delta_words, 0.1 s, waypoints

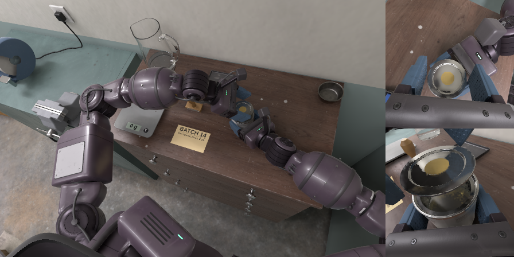R 38 727 372, -55 25 80, 83 2 56, 71. L 41 644 374, 76 64 -9, -13 1 -99, 69. Camera 1713, -16 89 43, 98 18 0

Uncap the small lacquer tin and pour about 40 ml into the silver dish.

R up 1 near 1 ccw 1 close 10 L left 20 up 26 away 2 tipaway 0 close 9
